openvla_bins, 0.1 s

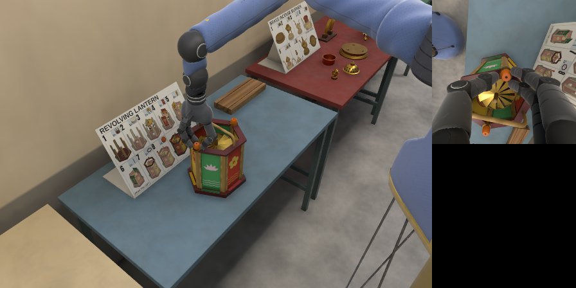R -62 -5 1282, 0 75 66, -88 -32 36, 20, tips 0 -22 176, 15 23 179, -15 20 177. Base. Camera 1078, 0 -76 -65

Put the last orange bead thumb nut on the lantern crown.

128 128 128 128 128 128 42 128 127 128 128 129 128 128 130 128 128 128 128
